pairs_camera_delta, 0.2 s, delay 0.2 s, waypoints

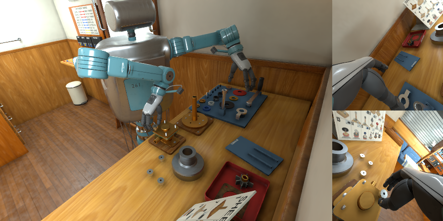R -52 64 750, 9 84 54, -71 44 -56, 32, tips 15 23 124, 24 70 125, 6 70 125. L 333 -121 777, 9 84 54, -43 -45 78, 96, tips 15 12 123, 24 -106 124, 6 -106 125. Base. Camera 1397, -9 -84 -54

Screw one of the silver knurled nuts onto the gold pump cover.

R: position x=+0 y=+0 z=+0 rotation rx=-4.9 ry=-42.9 rz=-27.4 grip=+1 thumb thumb_x=+0 thumb_y=+0 thumb_z=+0 index index_x=+0 index_y=+0 index_z=+0 middle middle_x=+0 middle_y=+0 middle_z=+0 | L: position x=-1 y=+0 z=+1 rotation rx=+0.0 ry=-0.5 rz=-0.7 thumb thumb_x=+0 thumb_y=+0 thumb_z=+0 index index_x=+0 index_y=+1 index_z=+0 middle middle_x=+0 middle_y=+0 middle_z=+0 | base forward=+0 left=+0 turn_left=+0.0
